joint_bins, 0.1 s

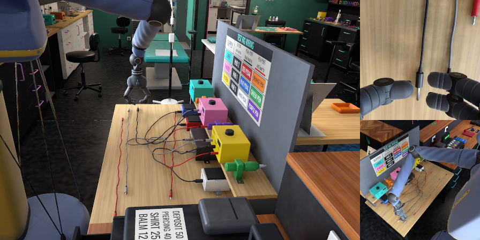R joints 80 9 -117 97 -63 -14 9, 615 91 852, 0 0 -100, -98 21 0, 17, tips 0 -21 158, 15 19 160, -15 19 160. Torso joints 919. Base. Camera 304 -1469 1501, 32 85 -43, 94 -33 5

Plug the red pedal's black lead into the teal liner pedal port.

125 128 127 125 130 127 125 30 128 128 128 128 128 128 128 128 128 128 128 128 128
